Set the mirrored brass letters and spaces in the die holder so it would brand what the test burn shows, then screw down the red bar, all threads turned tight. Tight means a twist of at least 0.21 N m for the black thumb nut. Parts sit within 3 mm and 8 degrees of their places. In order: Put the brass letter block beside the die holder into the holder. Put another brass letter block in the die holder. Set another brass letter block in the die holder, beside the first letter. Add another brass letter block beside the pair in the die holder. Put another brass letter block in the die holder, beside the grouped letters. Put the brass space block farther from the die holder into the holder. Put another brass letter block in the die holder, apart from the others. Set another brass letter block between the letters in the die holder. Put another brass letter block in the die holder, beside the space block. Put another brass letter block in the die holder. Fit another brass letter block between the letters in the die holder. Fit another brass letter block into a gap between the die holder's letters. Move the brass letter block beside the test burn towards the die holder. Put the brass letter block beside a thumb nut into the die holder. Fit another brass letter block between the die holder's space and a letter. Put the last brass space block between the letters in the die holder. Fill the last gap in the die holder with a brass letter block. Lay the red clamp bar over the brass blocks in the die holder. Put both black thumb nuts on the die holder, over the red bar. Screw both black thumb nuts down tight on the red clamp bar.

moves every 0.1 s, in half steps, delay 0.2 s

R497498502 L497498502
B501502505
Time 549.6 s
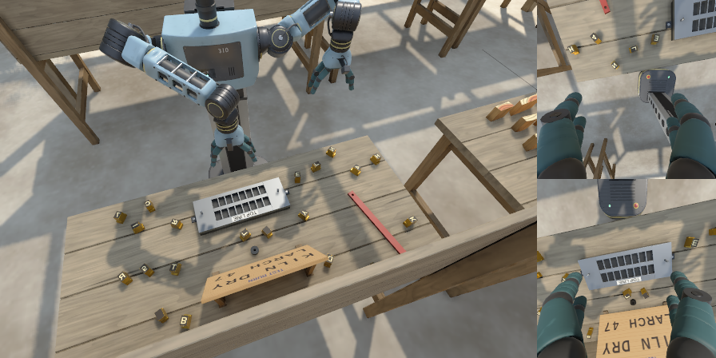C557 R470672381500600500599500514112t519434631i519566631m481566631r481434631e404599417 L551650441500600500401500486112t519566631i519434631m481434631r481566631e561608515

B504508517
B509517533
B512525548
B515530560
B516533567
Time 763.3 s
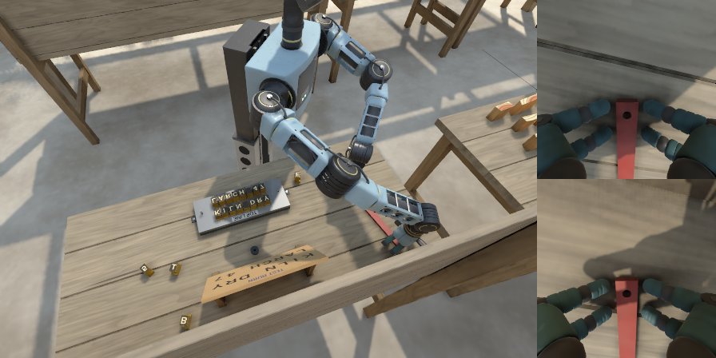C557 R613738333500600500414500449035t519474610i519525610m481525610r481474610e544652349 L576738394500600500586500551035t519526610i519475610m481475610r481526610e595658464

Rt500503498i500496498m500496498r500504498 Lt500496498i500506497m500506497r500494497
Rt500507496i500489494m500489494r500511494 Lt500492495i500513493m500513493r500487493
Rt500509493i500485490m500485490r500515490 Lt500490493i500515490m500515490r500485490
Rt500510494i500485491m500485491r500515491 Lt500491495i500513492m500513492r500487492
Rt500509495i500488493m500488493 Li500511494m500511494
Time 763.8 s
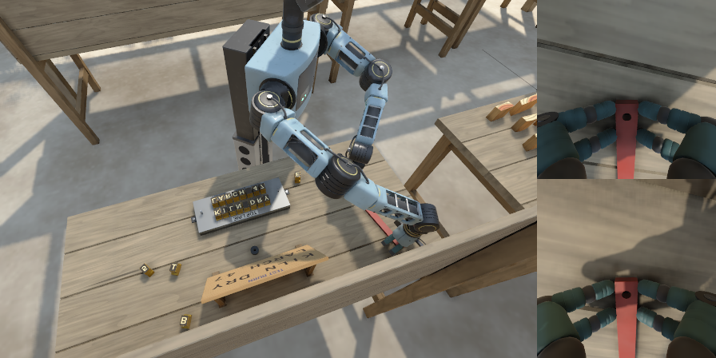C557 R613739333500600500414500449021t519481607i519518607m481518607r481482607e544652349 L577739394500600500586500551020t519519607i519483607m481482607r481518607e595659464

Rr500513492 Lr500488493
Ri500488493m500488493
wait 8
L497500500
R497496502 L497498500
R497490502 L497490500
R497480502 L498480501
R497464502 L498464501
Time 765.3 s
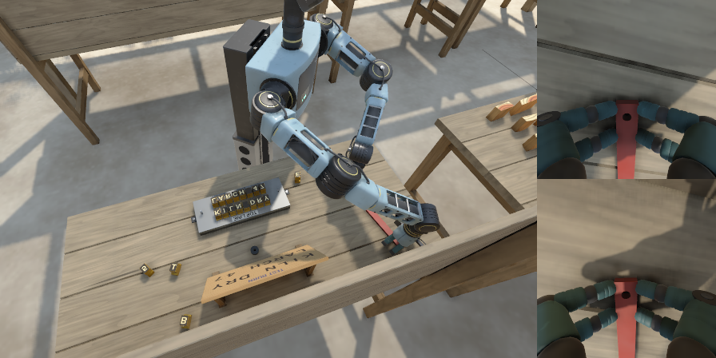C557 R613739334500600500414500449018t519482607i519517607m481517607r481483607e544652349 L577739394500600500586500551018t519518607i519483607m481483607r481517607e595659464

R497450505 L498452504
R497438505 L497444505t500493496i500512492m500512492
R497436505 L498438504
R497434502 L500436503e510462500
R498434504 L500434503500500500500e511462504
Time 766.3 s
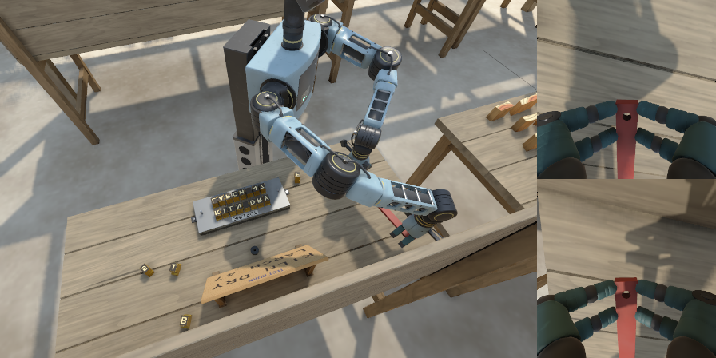C557 R612717333500600500414500449018t519483607i519517608m481517607r481483607e539640343 L577717394500600500586500551018t519518607i519483607m481483608r481517607e599648466

R444442496500522500500 L495442519500522500500
R420450492500532500500 L493450523500532500500
R403460492500540500500 L493460526500540500500
R389472495500544500500 L493474526500544500500
R385484499501546502500 L493484526500546500500
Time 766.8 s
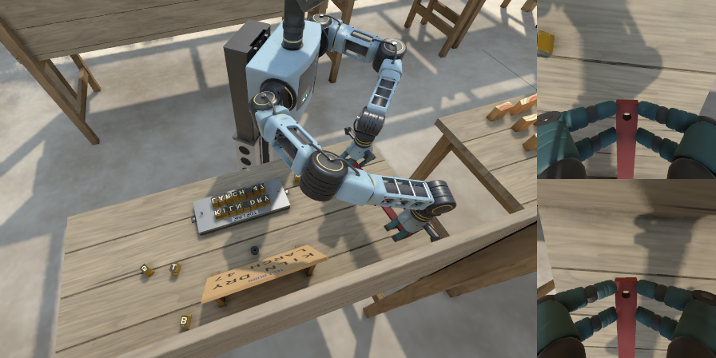C557 R602705332500600500407500463018t519483607i519517608m481517607r481483607e529632337 L576705397500600499593500538018t519518607i519483607m481483608r481517607e602641469

R381492504501546502500 L494492522502546499500
R381496507501546502500 L496494518502548499500
R381498510501546502500 L495498514500548500500
R380498512501546502500 L495498509500548500500
R380502518500546503500 L495502507500546500500
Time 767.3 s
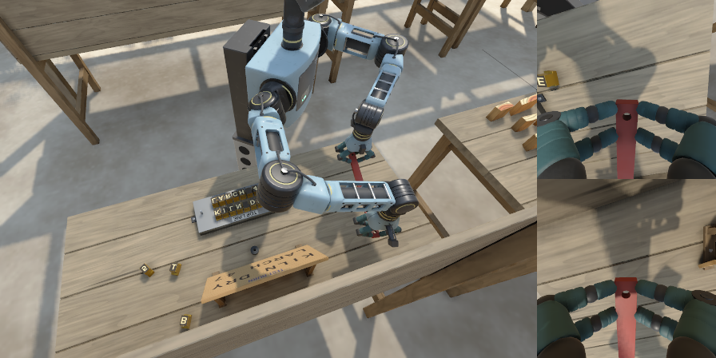C557 R580702331501600500400501493018t519482607i519517608m481517607r481483607e504631329 L575703401500600500600500508018t519518607i519483607m481483608r481517607e604640472

R385504521500546503500 L495504504500546500500
R396506523500542503500 L494506499500542500500
R410508522500536503500 L495508497500536500500
R431508519500526503500 L495508497500526500500
R453508514501518502500 L496508498500518500500
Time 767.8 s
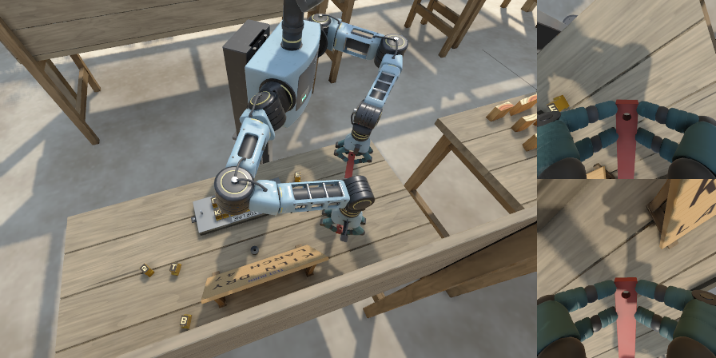C557 R553704334501600500404501530018t519482607i519517607m481517607r481483607e479639331 L574704402500600500596500471018t519518607i519483607m481483608r481517607e604640472

R473508508501510502500 L497506500500510500500
R487506505 L498506501
hold
R498500504
hold
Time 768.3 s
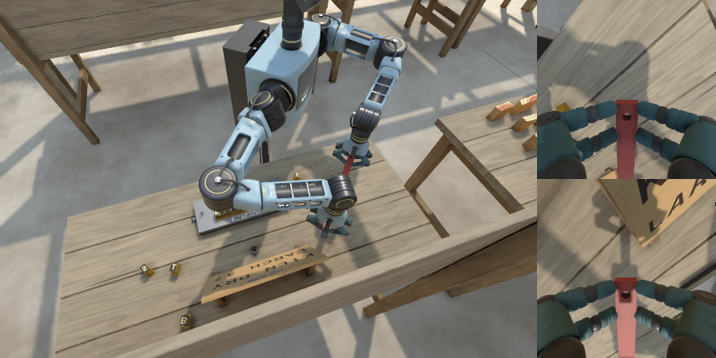C557 R545706336500600500408500540018t519482607i519517607m481517607r481483607e469643334 L573706401500600500592500461018t519518607i519483607m481483608r481517607e603641471

hold
hold
B500500497
B499500490
B498501479
B496502468
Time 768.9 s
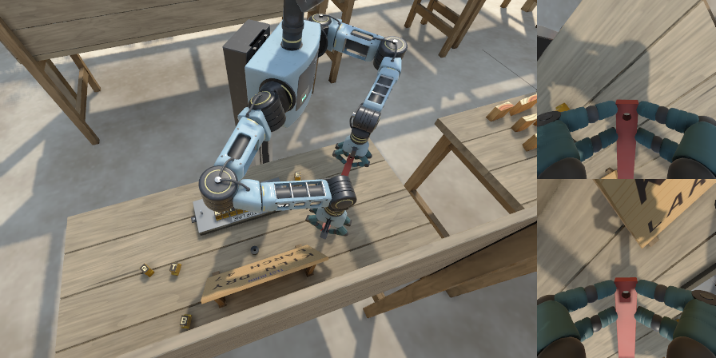C557 R544706336500600500409500541018t519482607i519517608m481517607r481483607e468643334 L573706401500600500592500460018t519518607i519483607m481483608r481517607e603641471

B495503457
B494503448
B494503439
B493503433
B492504427
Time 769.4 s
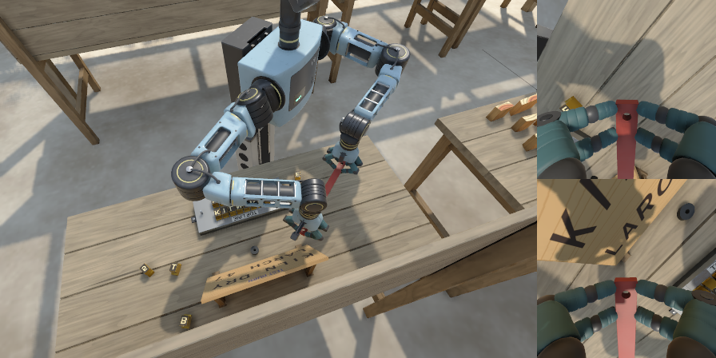C557 R527706334500600500414500552018t519482607i519517608m481517607r481483607e451643342 L564706394500600500586500449018t519518607i519483607m481483608r481517607e603641460

B492505423
B492505420
B492504420
B492504421
B492504424
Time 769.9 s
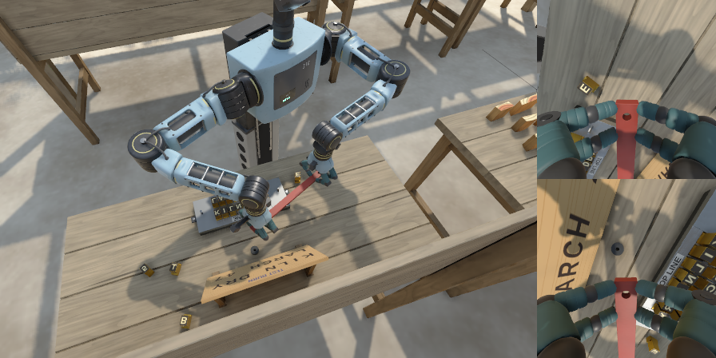C557 R490706336500600501432500573018t519482607i519517608m481517607r481483607e419643365 L541706384500600500569500427018t519518607i519483607m481483608r481517607e597641437

B492504428
R501496504 B493504434
B494504441
B494503449
L504498502 B495502459
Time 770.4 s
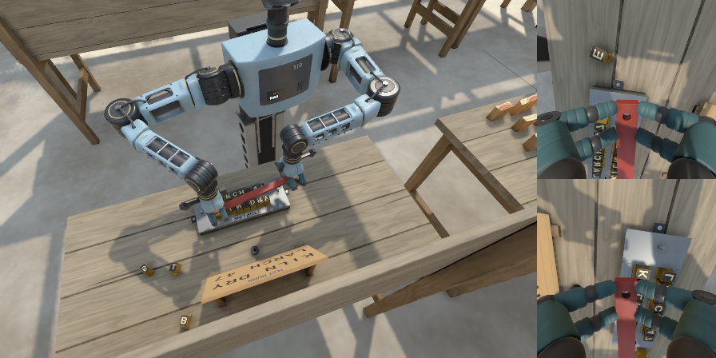C557 R451706350500600500456500590018t519482607i519517608m481517607r481483607e394643395 L515706381500600500544500410018t519518607i519483607m481483608r481517607e585641416

B497501469
B498501480
hold
hold
hold
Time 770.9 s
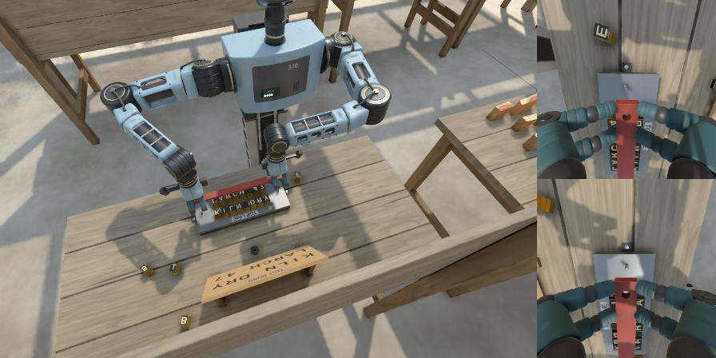C557 R437706359500600500468500595018t519482607i519517608m481517607r481483607e385643413 L504706382500600500533500406018t519518607i519483607m481483608r481517607e576641407

hold
hold
R498504507 L499504506
R499514508 L501514504500502500500
R499538508500502500500 L501538504
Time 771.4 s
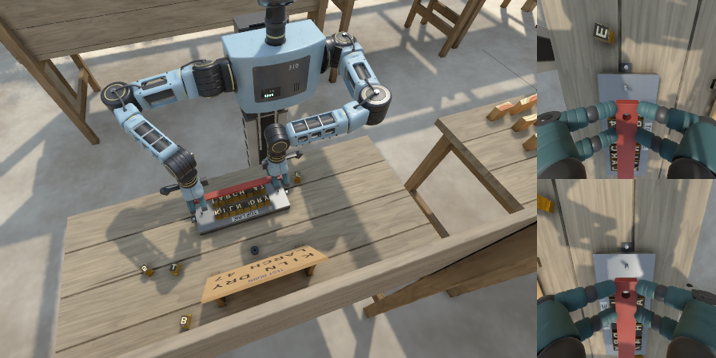C557 R438706359500600500468500595018t519482607i519517608m481517607r481483607e385643414 L504706382500600500533500406018t519518607i519483607m481483608r481517607e576641407

R499560506 L502560503t500493497m500512491
R501574504 L501572502
R501574504 L502574503
R501554504 L501554504
R501530504 L501532504
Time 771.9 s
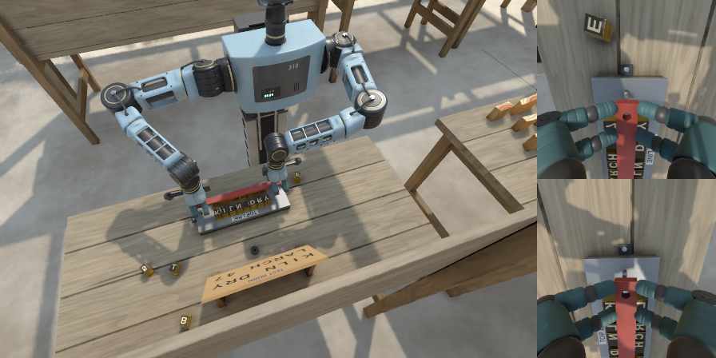C557 R437717359500600501469499595018t519482607i519517607m481516607r481482607e385643412 L504717382500600501532501405018t519518608i519483607m481483607r481517607e575646407

R501512504 L501512504
hold
hold
R501496502
hold
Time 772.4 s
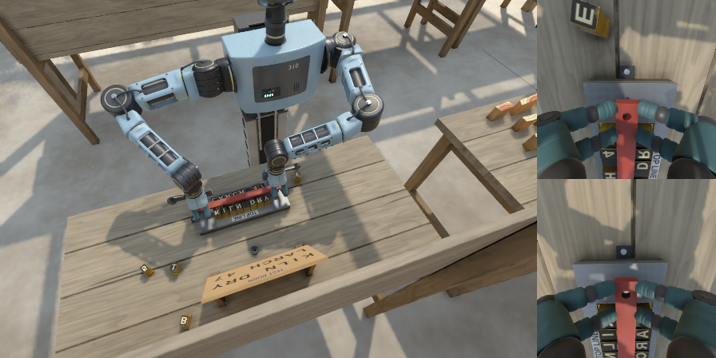C557 R437724360500600501469500595018t519482607i519517607m481516607r481482607e386642410 L504723382500600500532500405018t519518608i519483607m481483607r481517608e574650407

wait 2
R502496503497498500500 L502496503
R503496500 L502496503498498501500
R504496499 L504498505
R504498499500498500500 L502502503
R503502500 L502504503500498500500
R502504503 L501506504
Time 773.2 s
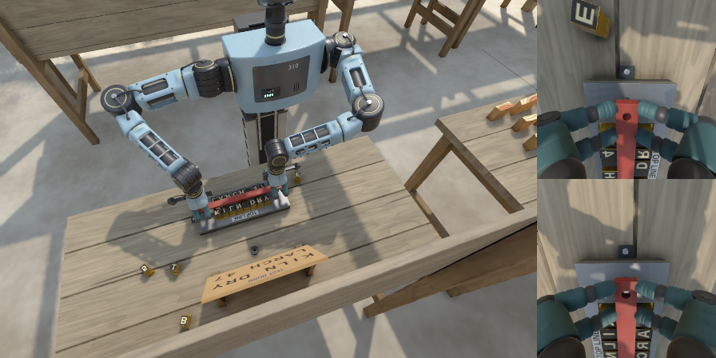C557 R438724359501600500468500595018t519482607i519517607m481516607r481482607e386642410 L504723382500600500533500406018t519518608i519483607m481483607r481517608e575649407

R501504504 L502506506
R501502504 L501504504
R502500503 L502502503
R503500500 L503500500
L503500500
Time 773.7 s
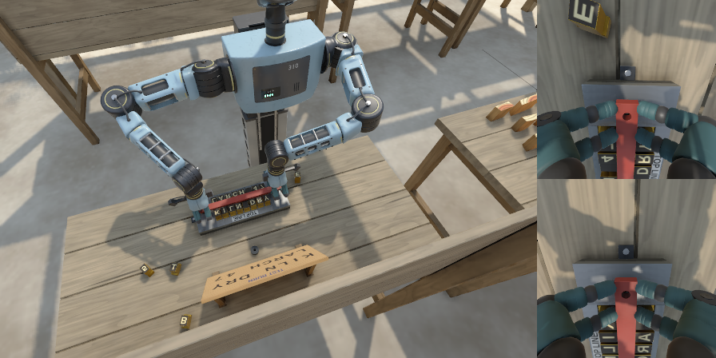C557 R438725359501600500467500595018t519482607i519517607m481516607r481482608e386642409 L504725382500600500534500406018t519518608i519483607m481483607r481517608e574650407

R501500502
L501500504
R501500504
R499500506 L499500506
R501502504 L501502504
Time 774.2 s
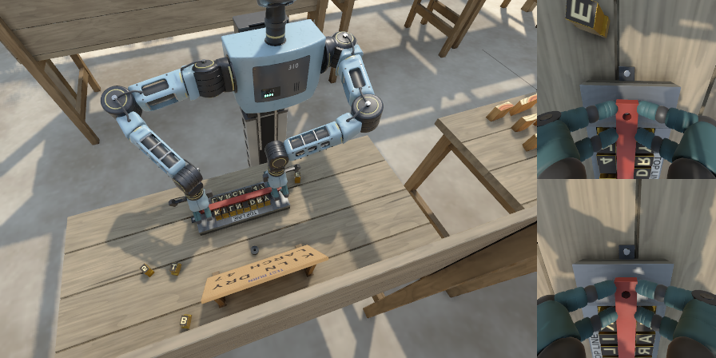C557 R438726359501600500467500595018t519482607i519517607m481516607r481482608e387642409 L505726382500600500533500406018t519518608i519483607m481483607r481517608e574651407

R502502503 L502504503
hold
hold
R500498503 L501498502
hold
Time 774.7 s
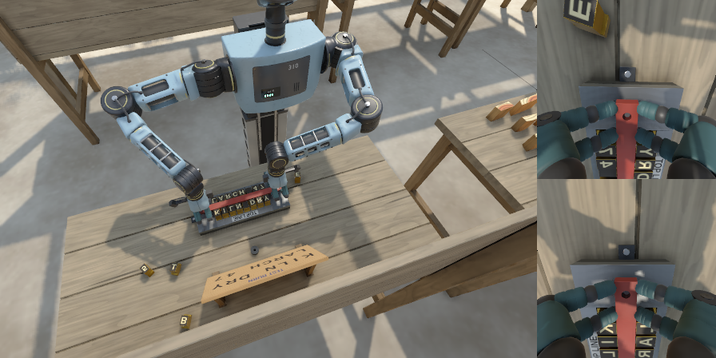C557 R438727359501600500467500594018t519482607i519517607m481516607r481482608e387642408 L505727382500600500534500406018t519518608i519483607m481483607r481517608e574651408

hold
R501502504 L502502503
R501508504 L502508503
R500510503 L500510503
R498508501 L498506501
R501504502 L501502502
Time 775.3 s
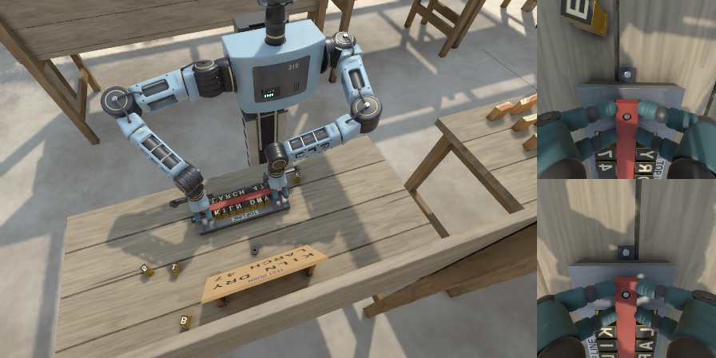C557 R438728359500600500467500595018t519482607i519517607m481516607r481482608e387642408 L505728382500600500533500406018t519518608i519483607m481483607r481517608e574652408

R505502503 L505502503
R504502505 L504504505
R502504503 L502504503
R500506503 L500506503t500493495
R500510503t500505498i500490493m500490494r500510494 L500512503t500494496i500509494m500509493r500491494
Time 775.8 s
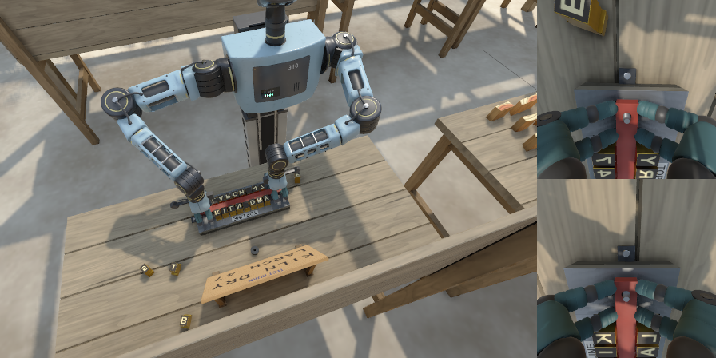C557 R438730359501600500467500595018t519482607i519517607m481516607r481482608e387642407 L505730382500600500533500406018t519518608i519483607m481483607r481517608e574652408

R500508503t500502499i500496498m500497498r500504498 Lt500498499i500503498m500503498r500497498
Rt500499500i500501500m500501500r500499500 Lt500501500i500499500m500499500r500501500
Rt500497500i500503500m500503500r500497500 Lt500503500i500497500m500497500r500503500
Rt500495500i500505500m500505500r500495500 Lt500505501i500495500m500495500r500505500
Rt500493502i500508502m500508502r500493502 Lt500507502i500492502m500493502r500507502
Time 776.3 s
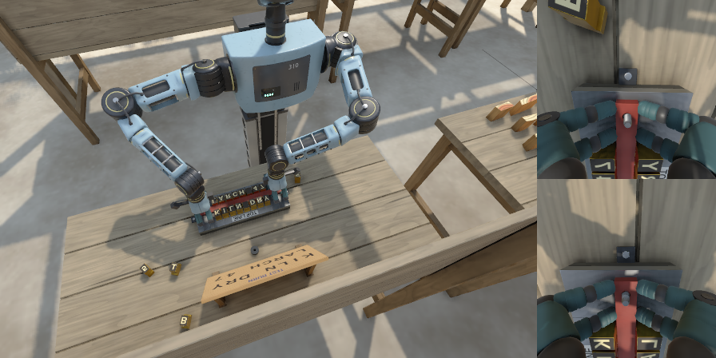C557 R438731359501600500467500595020t519481608i519518608m481518608r481481608e387642406 L504731382500600500533500406021t519519608i519482608m481482608r481519608e573653408

Rt500493503i500509503m500509503r500493503 L501502502t500507503i500492503m500492503r500508503
Rt500493503i500508503m500508503r500493503 Lt500507503i500492503m500493503r500507503
Rt500494503i500507503m500507503r500494503 Lt500506503m500494503r500506503
Rt500494503i500506503m500506503 Li500494502
Ri500506503r500495503 Li500494502m500495502
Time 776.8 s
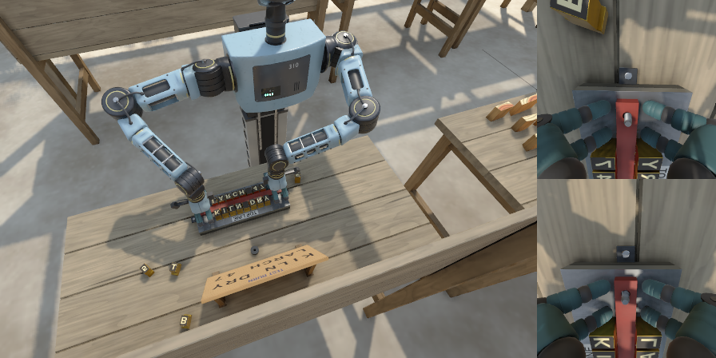C557 R438731359501600500467501594033t519475609i519525609m481525609r481475609e388642406 L504731382500600500534500406034t519525609i519475609m481475609r481525609e573653408

Rt500495503i500506503m500506503 Lt500505502i500495502m500495502
Rr500495502 Li500495502
Rt500495502
R501506502t500495502 L501506502i500495502
R500498503 L501496502
R500484503 L501482502
R501460502t500497501i500503501m500503501r500498501 L501460502
R502436503t500503498i500496498m500496498r500504498 L501438504t500499499i500502499m500502499r500498499
